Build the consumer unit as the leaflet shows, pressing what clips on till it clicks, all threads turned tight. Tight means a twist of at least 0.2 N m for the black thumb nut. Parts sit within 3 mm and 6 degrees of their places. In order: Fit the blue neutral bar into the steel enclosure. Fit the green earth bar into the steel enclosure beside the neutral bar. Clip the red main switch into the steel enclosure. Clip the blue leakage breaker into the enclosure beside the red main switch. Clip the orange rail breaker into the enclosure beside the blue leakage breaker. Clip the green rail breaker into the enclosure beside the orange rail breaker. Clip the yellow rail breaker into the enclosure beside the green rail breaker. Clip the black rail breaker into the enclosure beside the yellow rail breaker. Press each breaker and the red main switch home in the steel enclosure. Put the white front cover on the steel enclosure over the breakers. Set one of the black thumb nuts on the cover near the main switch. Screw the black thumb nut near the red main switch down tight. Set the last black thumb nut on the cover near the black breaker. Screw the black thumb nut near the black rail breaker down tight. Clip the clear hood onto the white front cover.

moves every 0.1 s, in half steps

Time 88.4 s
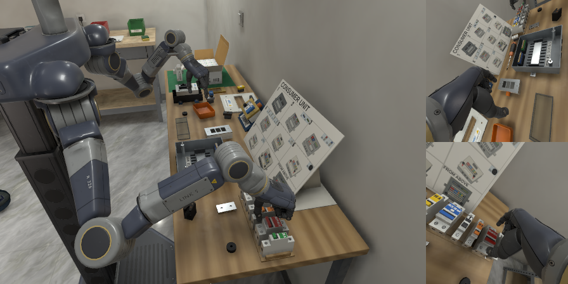C534 R535638369500600500598500518039t515510624i515584625m506544574r490541566l479539560e442615335 L480615518501600500419501559049t515497624i515409626m506456574r490460566l479461560e408618550

L467480597500472500500e440474528
L467478597500472500500e441474524
L467478597501472502500e455480515
L471482589501474502500e467486510
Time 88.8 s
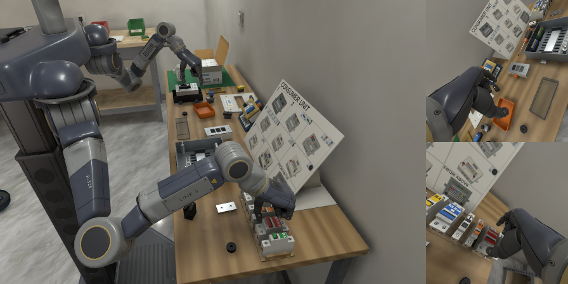C534 R535638369500600500598500518039t515510624i515584625m506544574r490541566l479539560e442615335 L473611537501600500410501543049t515497624i515409626m506456574r490460566l479461560e396614555

L474484577500476500500e464480513
L479486558500482500500e462472514
L484490540500488500500e474478509
L491496521
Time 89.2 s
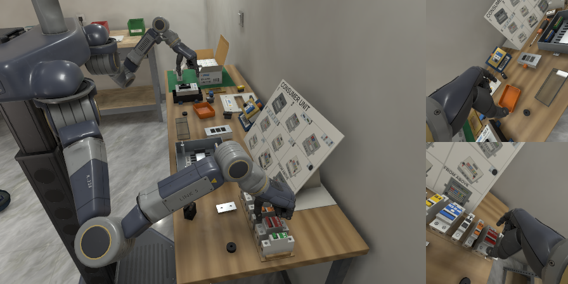C534 R535638369500600499598500518039t515510624i515584625m506544574r490541566l479539560e442615335 L468608553500600500404500527049t515497624i515409626m506456574r490460566l479461560e389609557

L497498505500498500500
hold
hold
hold
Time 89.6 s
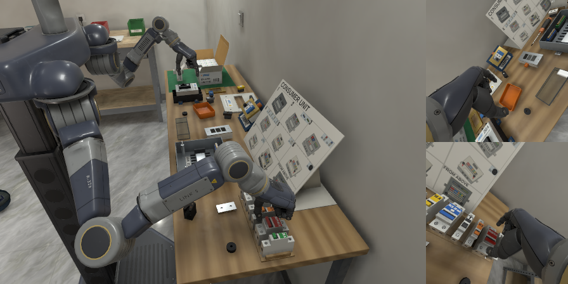C534 R535638369500600499598500518039t515510624i515584625m506544574r490541566l479539560e442615335 L468607554500600500403500526049t515497624i515409626m506456574r490460566l479461560e388609557

hold
L497500497
L499500496
hold
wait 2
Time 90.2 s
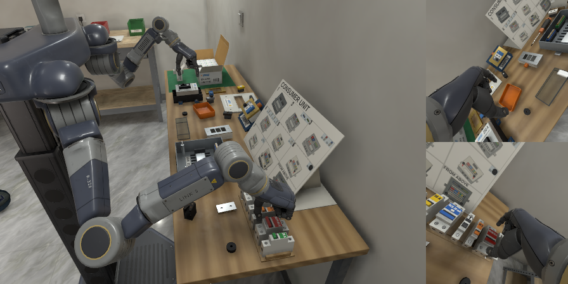C534 R535638369500600499598500518039t515510624i515584625m506544574r490541566l479539560e442615335 L468608553500600500403500526049t515497624i515409626m506456574r490460566l479461560e389609557

R499516496502502499500
R498534494
R498540494500502500500
R497534497500502500500
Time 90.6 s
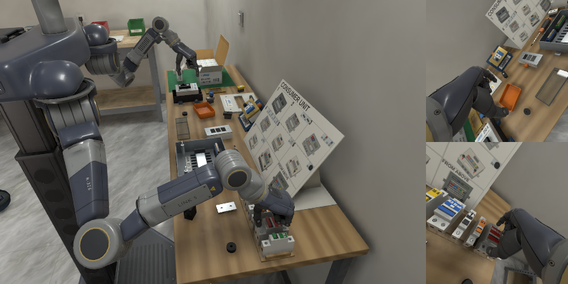C534 R535644368500600500599500517039t515510624i515584625m506544574r490541566l479539560e440618337 L468608553500600500403500526049t515497624i515409626m506456574r490460566l479461560e389609557

R499518498
R497506500
hold
hold
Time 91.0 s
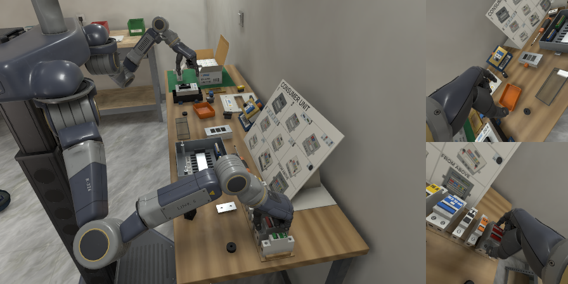C534 R535646368501600500599499516039t515510624i515584625m506544574r490541566l479539560e439619337 L468608553500600500403500526049t515497624i515409626m506456574r490460566l479461560e389609557

Rt500505500i500495500
Rt500506500
Ri500495500
Ri500495500
Ri500495500
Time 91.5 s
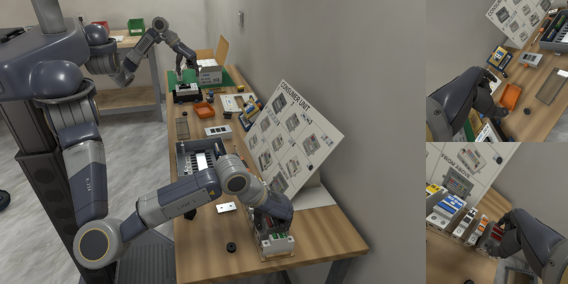C534 R534646368500600500599500516034t515513624i515579625m506544574r490541566l479539560e439619337 L468608553500600500403500526049t515497624i515409626m506456574r490460566l479461560e389609557

Rt500504500i500495500
Rt500504500i501500500
Rt500505500
Rt500505500
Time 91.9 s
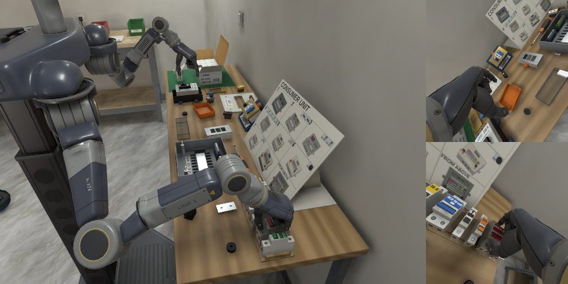C534 R535646368500600500599500516032t515515625i515580625m506544574r490541566l479539560e439619337 L468608553500600500403500526049t515497624i515409626m506456574r490460566l479461560e389609557

hold
Rt500505500i499500500
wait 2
Rt500505500
hold
Rt501506500
hold
Rt501506499i501495500r500500499
Rt501513497i501486498m500500497r500500497l500500498
Rt502521495i502479496l500500497
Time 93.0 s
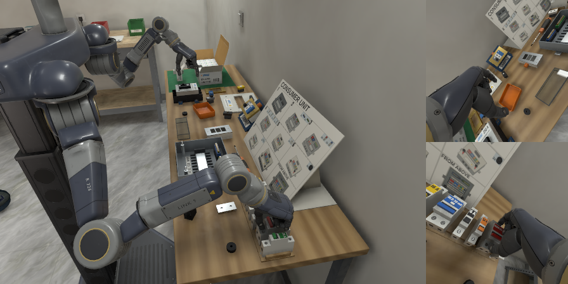C534 R535646368500600500599500516025t515521624i515578625m506544574r490541565l479539559e439619337 L468608553500600500403500526049t515497624i515409626m506456574r490460566l479461560e389609557

Rt501518495i502480496m500500497r500500497
Rt502520495i503479496m500500497r500500497l501500497
Rm500500497
Rm500500497r500500497l501501498
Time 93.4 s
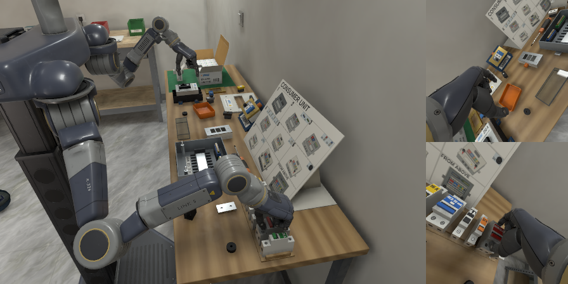C534 R535646368501600500599499516023t515522624i515577625m506544569r491540561l479539555e439619337 L468608553500600500403500526049t515497624i515409626m506456574r490460566l479461560e389609557

Rm500500497l500500498
R499498498m500500497r499500497l500500498
R499478498e509484489
R499452498m500500497r500501498l500501498e515474484
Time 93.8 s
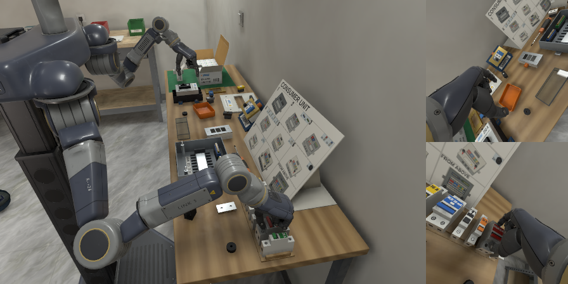C534 R535645368500600500599500516023t515522624i516576625m506544566r490540558l479539553e440618336 L468608553500600500403500526049t515497624i515409626m506456574r490460566l479461560e389609557

R497424500e524464482
R495404504e531456481
R489402518m500501499r499501499l500501499e533454483
R479414537e531460490
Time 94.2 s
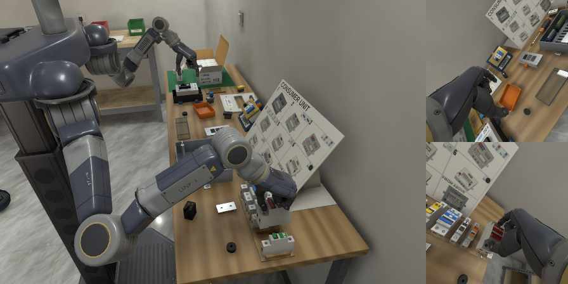C534 R534629368500600500599499516023t515522624i516576625m506544563r490541557l479540552e445609332 L468608553500600500403500526049t515497624i515409626m506456574r490460566l479461560e389609557

R467442560e526476499
R454468579t502520495r500501499l500501500e522492507
R448486590e522502513
R446494594e527504519
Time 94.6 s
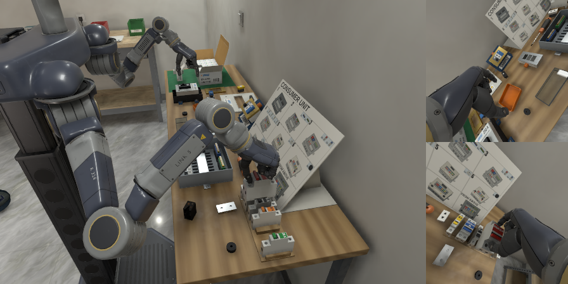C534 R525618385501600500599499516024t515522624i516576625m506545563r490542556l478542551e450607334 L468608553500600500403500526049t515497624i515409626m506456574r490460566l479461560e389609557

R446498594e534502524
R446500594501498502500e540500529
R446498594e547498533
R446498594e553496544
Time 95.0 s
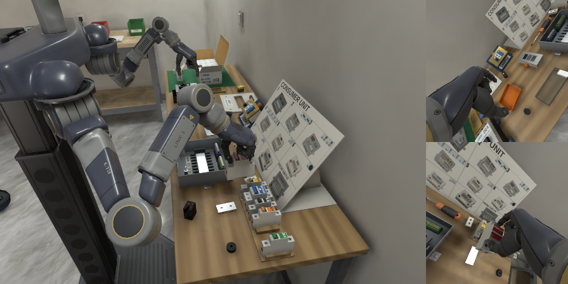C534 R513618406500600500599500517024t515522624i516576625m506545563r490543556l478542551e459607340 L468608553500600500403500526049t515497624i515409626m506456574r490460566l479461560e389609557

R448498592e558492553
R446498594e562490560
R446498594e564484572
R446498594500498500500e567460569
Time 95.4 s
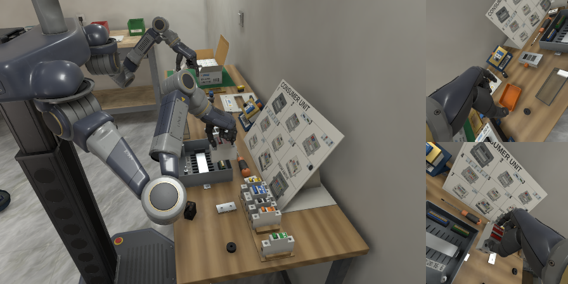C534 R502618427500600500599500517024t515522624i516576625m506545563r490543556l478542551e472604353 L468608553500600500403500526049t515497624i515409626m506456574r490460566l479461560e389609557

R446498594e569432568
R446498591e565416576
R446498591e557414588
R448502590e543418600
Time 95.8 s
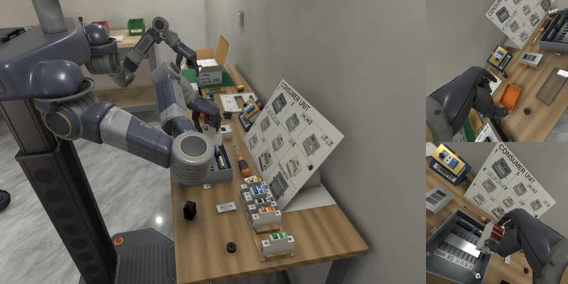C534 R490618448500600500598500518024t515522624i516576625m506545563r490543556l478542551e486587371 L468608553500600500403500526049t515497624i515409626m506456574r490460566l479461560e388609557

R451520581e528432592
R461540568503500500500e513472576
R474562543e502514548
R484574519e495536522
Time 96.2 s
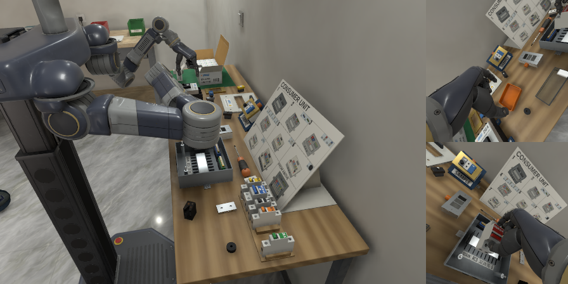C534 R482627464500600500598500518024t516522624i516576625m506545563r490543556l478542551e490581388 L468608554500600500403500526049t515497624i515409626m506456574r490460566l479461560e389609557

R494566502e494534505
R497546497
R499524498
hold
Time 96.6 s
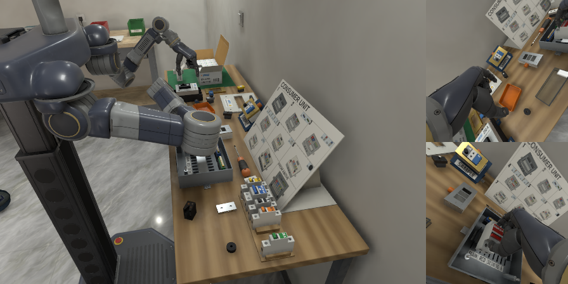C534 R482638464500600501598500518024t515522624i516576625m506545563r490543556l478542551e489586388 L468608553500600500403500526049t515497624i515409626m506456574r490460566l479461560e389609557

hold
hold
hold
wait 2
R499498496
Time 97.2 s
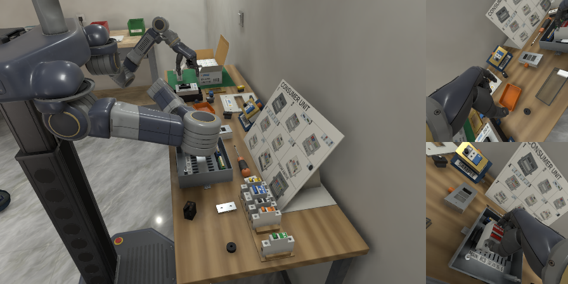C534 R482638464500600501598500518024t515522624i516576625m506545563r490543556l478542551e489586388 L468608553500600500403500526049t515497624i515409626m506456574r490460566l479461560e389609557

hold
hold
hold
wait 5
R499504496499502498500
